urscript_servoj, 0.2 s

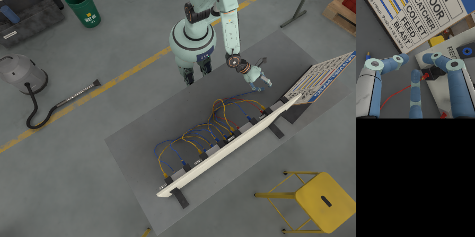R joints 9 23 123 -67 -38 112, 565 48 1049, 68 46 -57, 64 -75 17, 29, tips 0 -22 146, 20 11 146, -20 11 146. Torso joints 314. Base. Camera 835 -601 2083, -35 14 -93, 55 83 -8
servoj([0.1649, 0.3999, 2.1488, -1.1631, -0.6679, 1.9501])
rq_move(203)
set_thumb([0.000, -0.022, 0.146])
set_index([0.020, 0.011, 0.146])
set_middle([-0.020, 0.011, 0.146])
set_torso([0.314])
set_base([0.000, 0.000, 0.0000])

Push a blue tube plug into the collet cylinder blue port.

servoj([0.1963, 0.4554, 2.1475, -1.2775, -0.7512, 1.8621])
rq_move(202)
set_base([0.000, 0.000, 0.0001])
